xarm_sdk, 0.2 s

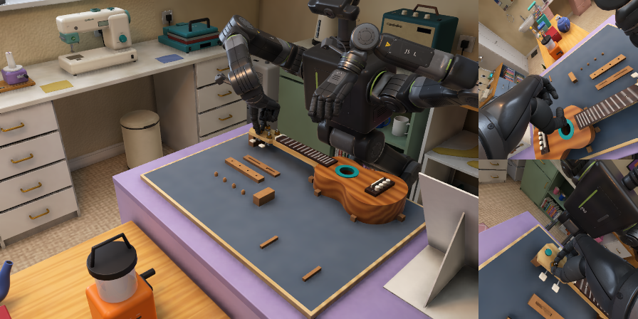R 427 -14 87, 0 0 -100, -98 -21 0, 1, tips 15 35 125, 16 58 125, 7 45 63, -10 43 56, -22 42 51. L 434 236 203, 0 -1 -100, -100 0 0, 10, tips 17 -29 106, 17 -65 108, 6 -43 74, -10 -40 66, -21 -39 59. Base. Camera 1245 871 686, -55 -66 -51, -77 64 -1
right.set_servo_cartesian([426.6, -13.5, 87.1, -179.9, -0.3, -77.6])
right.set_gripper_position(13)
right.move_thumb(14.5, 35.1, 124.6)
right.move_index(15.8, 58.0, 125.1)
right.move_middle(6.7, 45.0, 62.7)
right.move_ring(-10.1, 43.3, 55.5)
right.move_little(-21.9, 41.6, 50.9)
left.set_servo_cartesian([433.7, 236.1, 202.9, -179.8, -0.3, -89.9])
left.set_gripper_position(89)
left.move_thumb(17.3, -28.9, 106.3)
left.move_index(17.5, -64.6, 108.0)
left.move_middle(6.3, -43.4, 74.2)
left.move_ring(-9.9, -40.2, 66.0)
left.move_little(-21.1, -38.8, 59.5)
base.move(0.0, 0.0, 0.0)

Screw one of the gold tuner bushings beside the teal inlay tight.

right.set_servo_cartesian([427.2, -13.4, 87.1, -179.7, -0.1, -109.8])
right.set_gripper_position(0)
right.move_thumb(17.2, 51.0, 119.5)
right.move_index(17.7, 44.4, 120.0)
right.move_middle(6.6, 45.0, 62.5)
right.move_ring(-10.4, 42.7, 55.6)
right.move_little(-21.3, 41.2, 51.4)
left.set_servo_cartesian([433.7, 235.7, 203.0, -179.8, -0.3, -89.9])
left.move_thumb(17.3, -29.0, 106.3)
left.move_index(17.2, -65.1, 107.8)
left.move_middle(6.3, -43.6, 74.5)
left.move_ring(-9.9, -40.2, 66.2)
left.move_little(-21.6, -38.8, 59.5)
base.move(0.2, 0.1, 0.0)
